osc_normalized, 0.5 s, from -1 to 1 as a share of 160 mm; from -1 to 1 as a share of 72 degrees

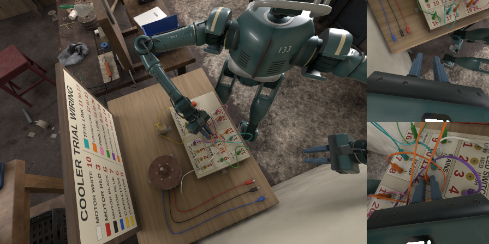R 423 -94 825, 18 70 -70, 97 -26 -1, 12. L 419 263 980, 9 -51 -85, -98 -19 0, 25. Base. Camera 698 -47 1598, -35 -23 -91, -40 91 -8

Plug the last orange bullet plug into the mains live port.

[0.000, -0.001, 0.003, 0.003, -0.001, -0.001, 0.54, -0.002, 0.000, 0.001, 0.000, 0.000, 0.000, 0.44, 0.000, 0.000, 0.000]
